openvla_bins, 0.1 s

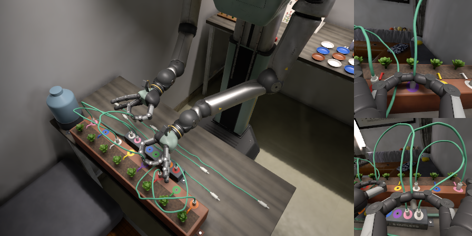R -173 1 921, -55 73 -40, -83 -43 35, 0, tips 0 -10 128, 23 103 128, 0 6 131, -23 103 128. L -118 152 840, -71 63 -33, -70 -55 46, 0, tips 0 11 129, 23 -104 128, 0 -6 131, -23 -104 128. Base. Camera 855, 0 -64 -76

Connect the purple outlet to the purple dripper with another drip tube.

128 128 128 128 128 128 0 128 128 128 128 128 128 128 128 128 128 128 128 128 128 128 128 128 128 0 128 128 128 128 128 128 128 128 128 128 128 128 128 128 128
